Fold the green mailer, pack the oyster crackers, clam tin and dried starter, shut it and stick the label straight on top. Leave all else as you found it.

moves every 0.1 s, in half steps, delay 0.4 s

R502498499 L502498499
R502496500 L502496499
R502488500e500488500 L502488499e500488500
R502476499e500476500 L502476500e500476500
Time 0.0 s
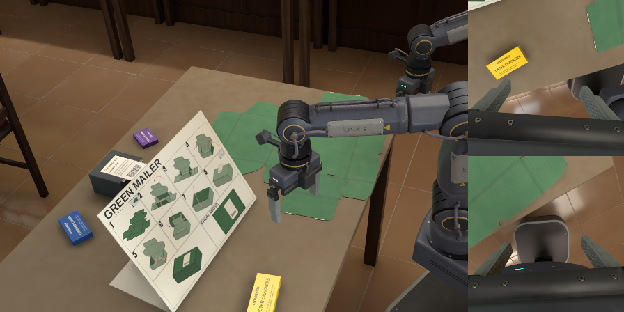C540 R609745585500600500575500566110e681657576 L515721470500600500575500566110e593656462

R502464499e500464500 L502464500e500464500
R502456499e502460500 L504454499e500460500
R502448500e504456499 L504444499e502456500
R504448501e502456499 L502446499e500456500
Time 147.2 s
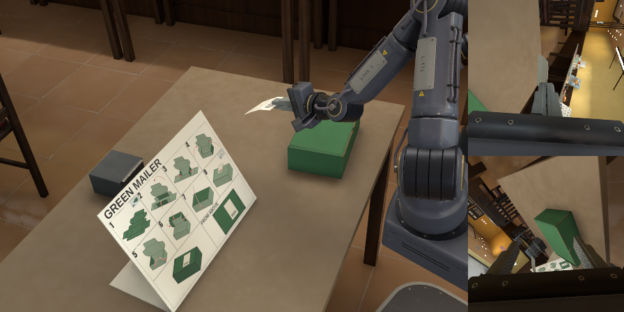C540 R615727613414550507540575447086e657623586 L510711556431534564475406523000e595627514

B472445559
B476453551
B478458545
B483467536
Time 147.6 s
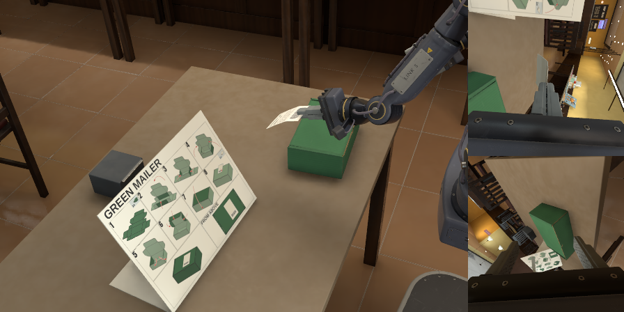C540 R617727619414550490549575456086e663623601 L525711543420534549471406518000e617627519

B487475527
B491483518
B495492509
hold
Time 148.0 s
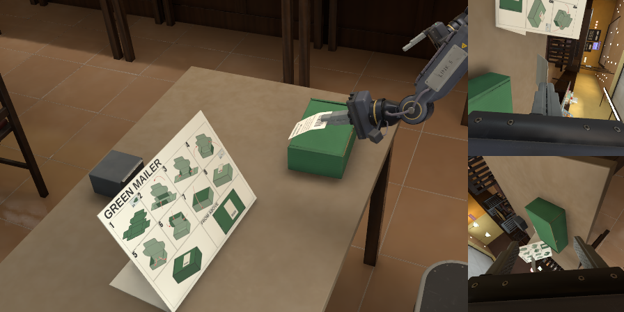C540 R618727625417550477555575464086e666623613 L539711535413534535468406513000e633627525

hold
hold
hold
hold
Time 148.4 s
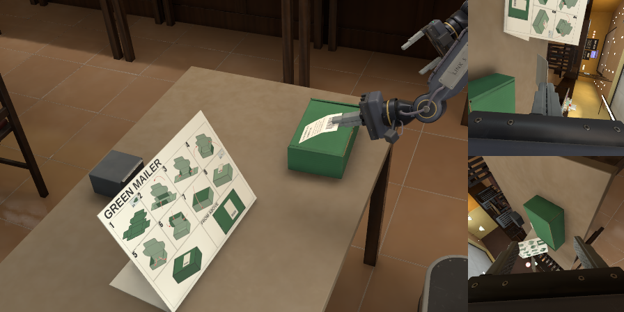C540 R618727627418550472557575468086e667623618 L544711533411534530468406511000e639627528

hold
hold
R478504490502502490495 L506508518
R453510480505502481487 L511518540
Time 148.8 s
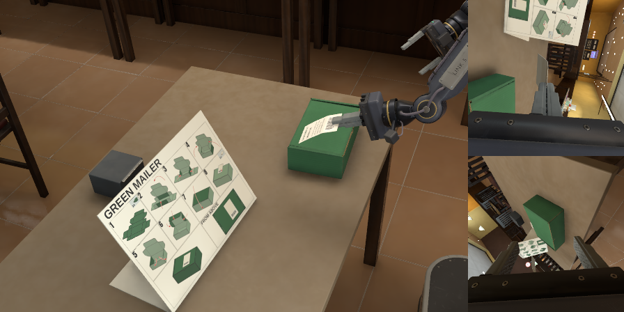C540 R618727627418550472557575468086e667623618 L544711533411534530468406511000e639627528

R427514472509504471500 L515528563
R413516467510506465479 L518534578e545552552
R406518463511506462500 L520538587e552562556
R408520465509506461492 L520540587e552564550
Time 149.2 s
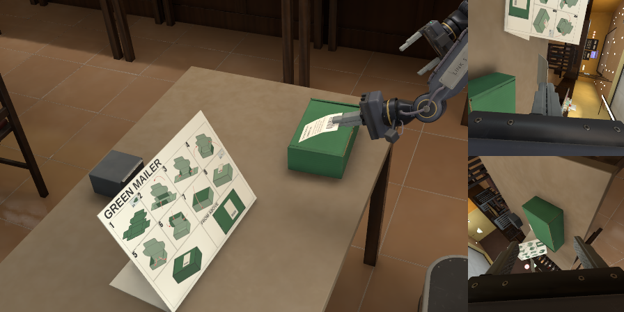C540 R615728626420554473560573468086e666623617 L545712535411534530468406511000e639627529

R406518465511504462500 L521540590e553568544
R412516466510506465500 L521538583
R444508478508504477500 L514522553e515528516
R480500491 Le475488494
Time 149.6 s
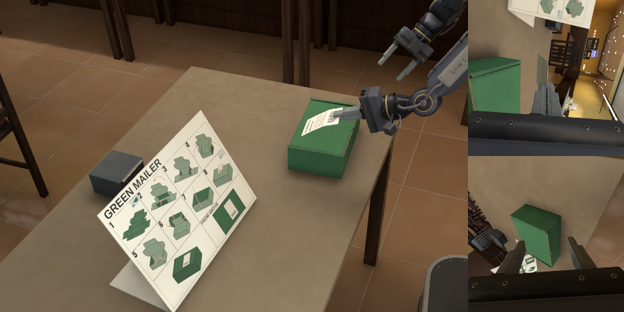C540 R597732619436574479576558470059e660618608 L548720552411534530468406511000e648637539

Le451462480
R497500495500502498492 L503500503e451468480
R463508483504504484500 L508514533e478500499
R432512473507504473500 L512526559e497526514
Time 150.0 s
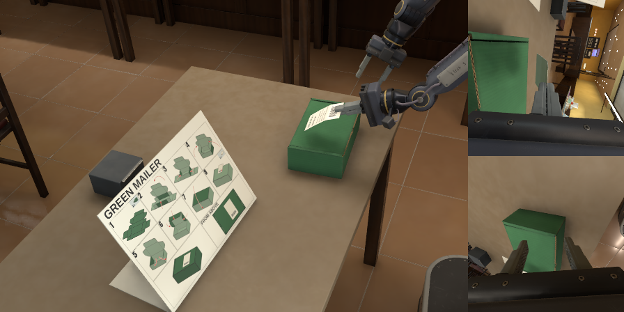C540 R581735614452586486586543471057e645619595 L551726566411534530468406511000e656648546

R444508476507502479500 L509522546e482512506
L504508517e452484486
Le434470474
Le429472470
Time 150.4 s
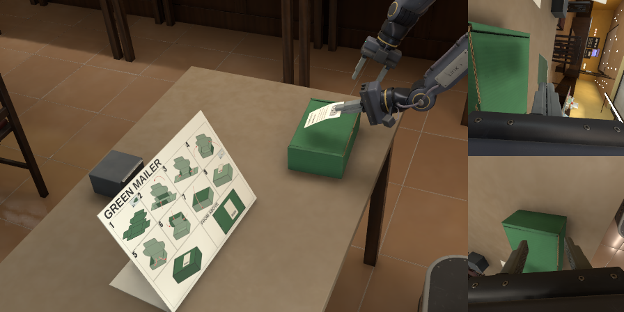C540 R577736612458590488588537470057e640620591 L552728571411534530468406511000e649644543

R500498498 L501498496e429476468
R480502491502502490491 L502502507e446490478
R444508478506504477500 L508512527
R416512465510504465483 L507514531
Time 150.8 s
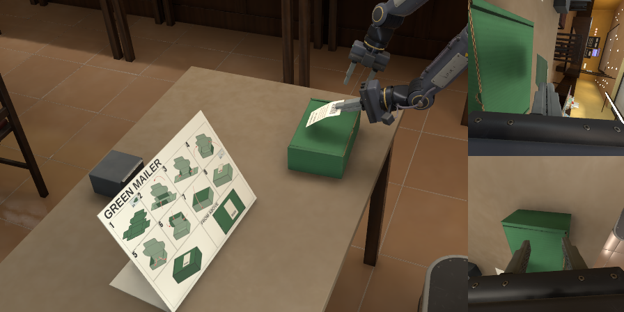C540 R572737610464593490590532471049e632624581 L553730575411534530468406511000e642643542

R406514463511504462500e418594433 L506508518
R429512470509504471500e446572478
R466506486506504485500e477532509
Re499500522
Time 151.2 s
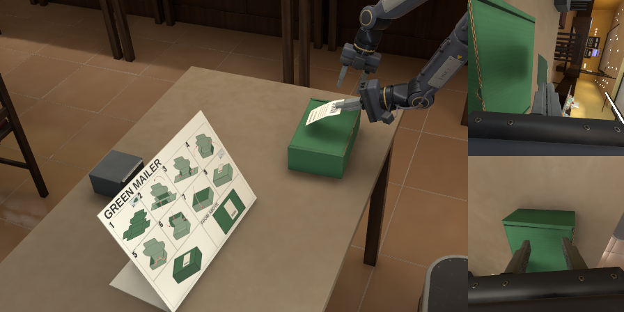C540 R564738608474596493592523470049e626628575 L554732579411534530468406511000e632641538

R495496497500500498496
R472502489502502490500
R461506484503502486500
R474504488502500490500
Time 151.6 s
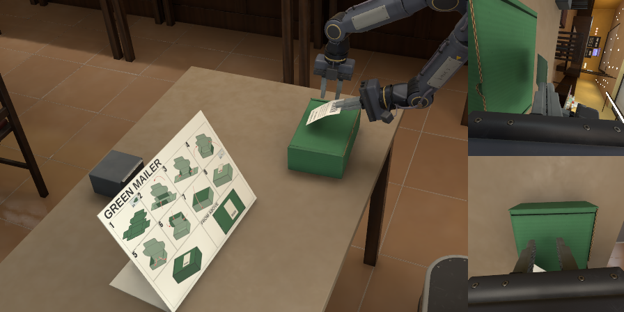C540 R552740603491600499595508468032e614641567 L554733580411534530468406511000e632642539

hold
hold
hold
Le485500494
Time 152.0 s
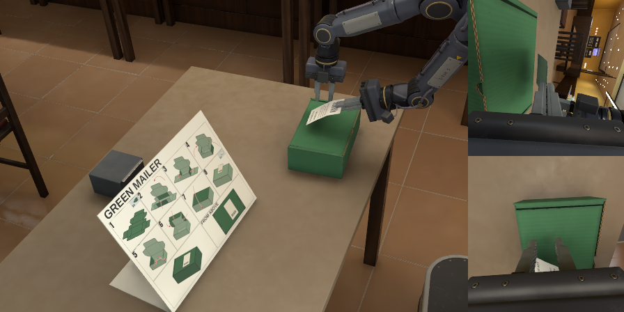C540 R547741601498600500595502468028e611647568 L554733580411534530468406511000e632642539

L500500498e457496481
Le435494470
Le426496466
Le427502464
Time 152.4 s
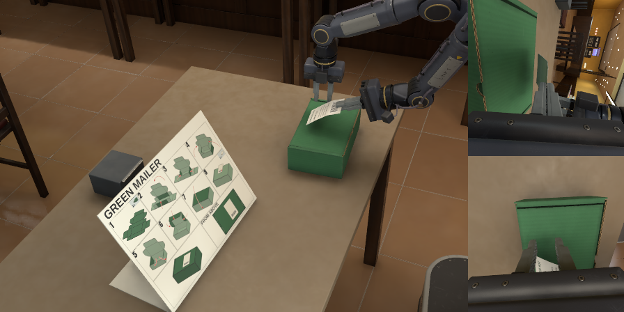C540 R547741601498600500595502468028e610648568 L554733580411534530468406511000e632642539

Le428508464
Le431512463
L500502500502502500500e438518468
L500518500502506500500e457524483
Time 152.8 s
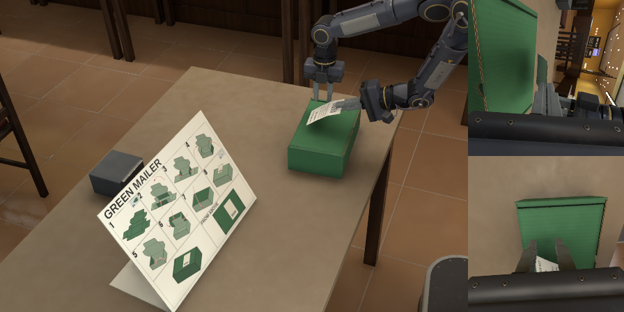C540 R546741601498600500595502468028e610648568 L554733580411534530468406511000e621641534

R502498499 L500530502500508500500
L502532500500506500500
L505528497
L507526496
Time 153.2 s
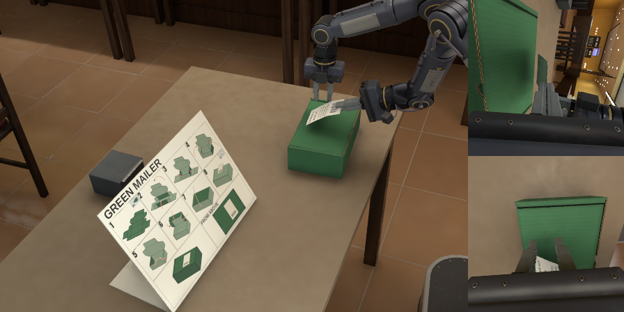C540 R546741601498600500595502468028e610648568 L554733580411534531468406511000e607643527

R500500492500502500500 L509526496
R491504471 L509524498
R482508448502504500500 L507524498
R475514426502504500500 L507524496e488526505
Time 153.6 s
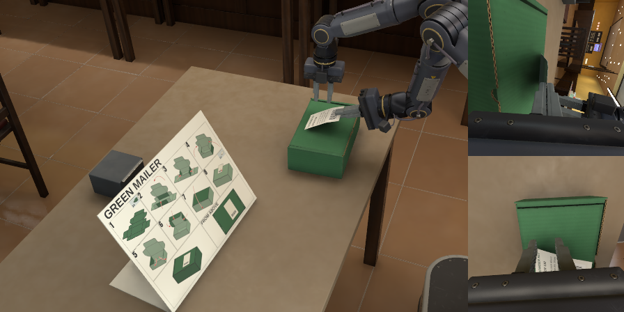C540 R547741601498600500595502468028e610648567 L554740580412534534468406512000e604648528

R475522424500506500500 L507522496e484524500
R482534448e490526491 L505512497
R495540480e491520512
R501536496e492518515
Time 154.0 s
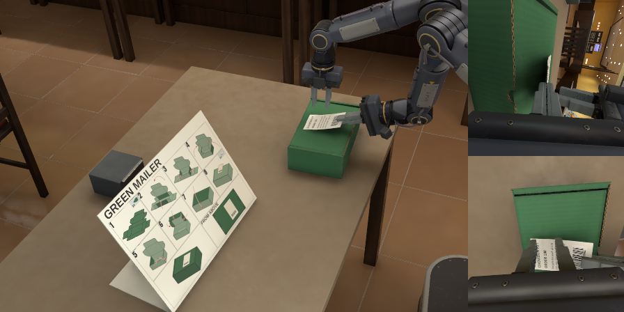C540 R544742594498600501594502466028e610650565 L555745580412534534468406512000e604652530

R502528499
R500516498
hold
hold
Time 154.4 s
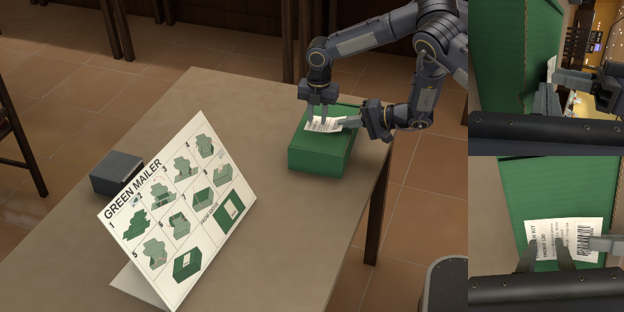C540 R541750586499600501593502464028e608654561 L556748580412534534468406512000e602656530

L500498498500500500500
hold
hold
hold
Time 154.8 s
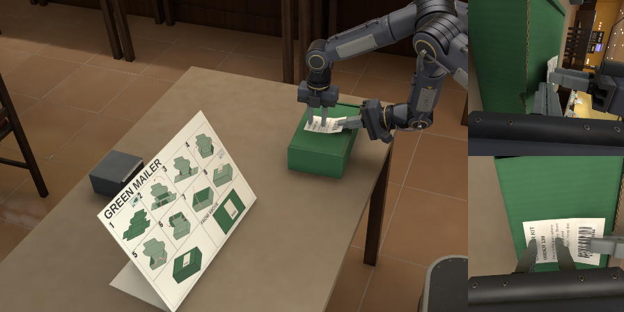C540 R541751585499600501593501464029e607656562 L556749580413535534467406512000e602656530

hold
L500496498501500502512
hold
hold
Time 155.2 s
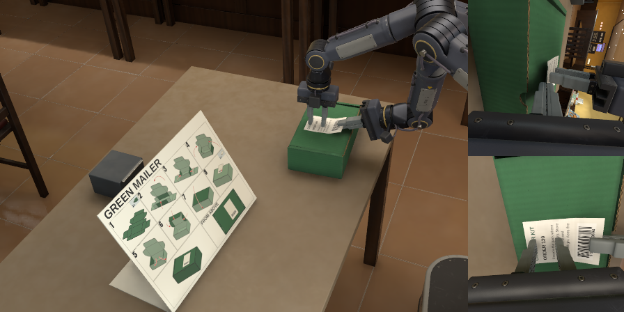C540 R541751585499600501593501464029e607656562 L556749580413536534467407513000e601656530

hold
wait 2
L514498493
L532488485500500500500e503490497
L552480474499498496511e503476488
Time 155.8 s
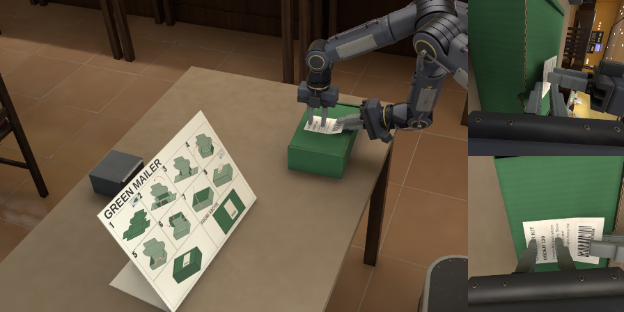C540 R541751585499600501593501464028e607656562 L556748580413535534468406512012e601656530

R503510497500500500500 L557476458498492489500e504464483
R505500497 L550478446496486483530
R510478494 L535482441494480476500
R530466487 L526484436493478471527
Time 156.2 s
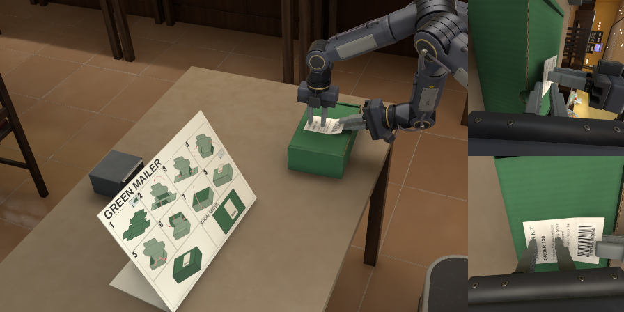C540 R540751586498600501593502464028e607656562 L559747578412534534468406512012e602655530

R561468476 L524482436493476469500
R570492474 L522484442492480473514
R550512479 L518488453493482478500
R523528491 L511494470496488485500
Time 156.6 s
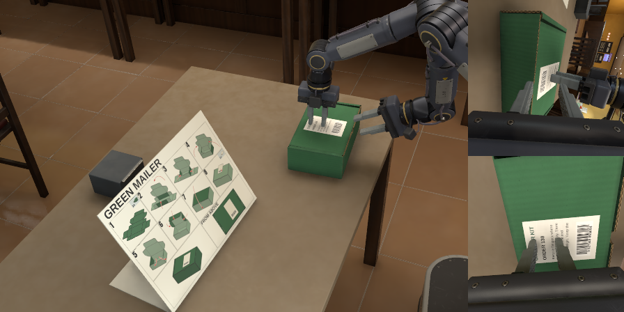C540 R541750585498600501593502464028e608654562 L568743569414545525456411511042e602646524

R509532496 L505496487
R504524499 L501498496
hold
hold
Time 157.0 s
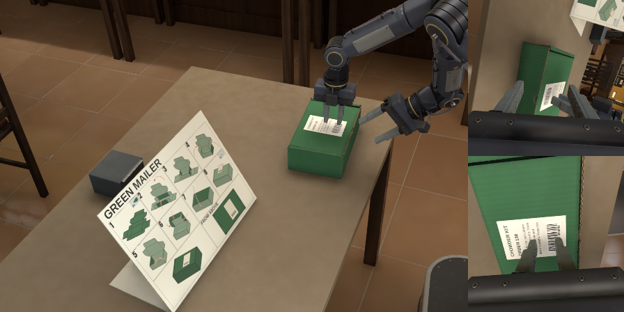C540 R552748581498600501593503464028e613644557 L573740557422562511439421508070e601637514

hold
hold
R502486499
R504462501500500498511
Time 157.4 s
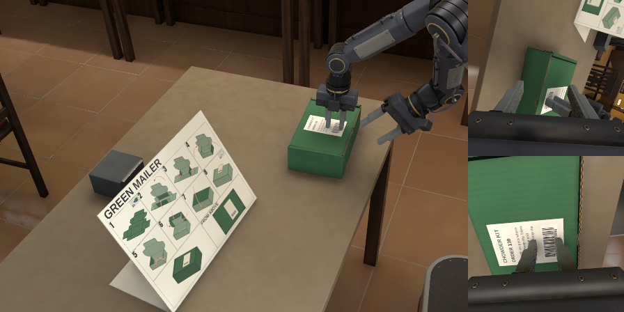C540 R553751580497600501593503464028e613645557 L573739555424564508436423507070e601635513

R507434514500500500500
R516420529500500500531
R522418546
R524430553500500500526
R521444550
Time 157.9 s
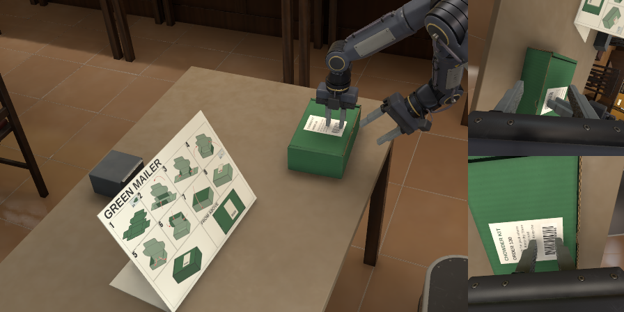C540 R553748581498600501593502464028e614643557 L573740555424564508436424507070e601635513

R517456539
R509474521
hold
hold
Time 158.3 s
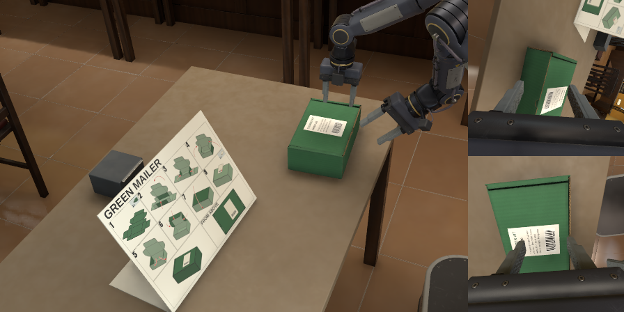C540 R557733589498600501593503464070e620634561 L573739555424564508436423507070e601635513

hold
hold
hold
hold
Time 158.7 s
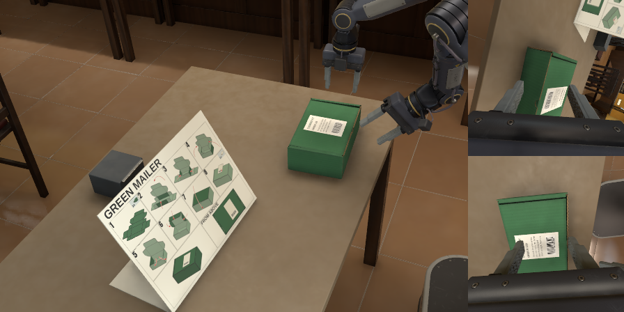C540 R559727594498600501593502464070e623631564 L573740555424564508436423507070e601635513

hold
hold
hold
hold
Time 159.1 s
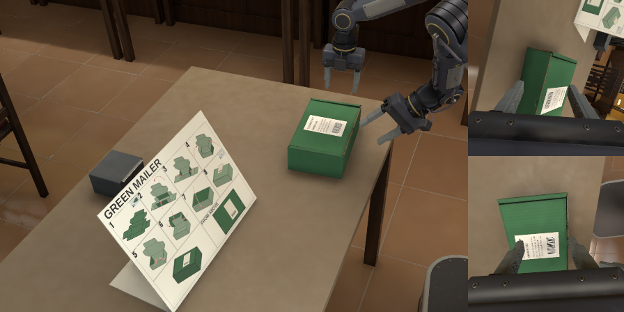C540 R559727594498600501593502464070e622631564 L573740555424564508436423507070e601635513

hold
hold
hold
hold
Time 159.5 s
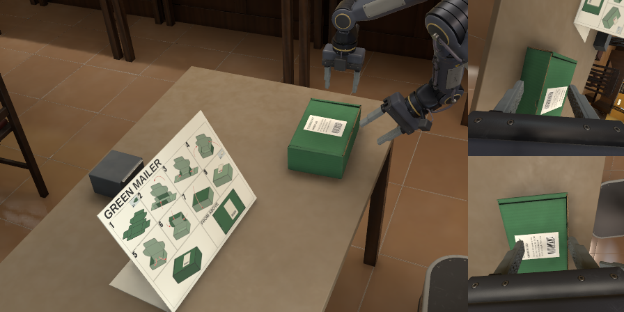C540 R559727594498600501593502464070e622631564 L573740555424564508436423507070e601635513

done
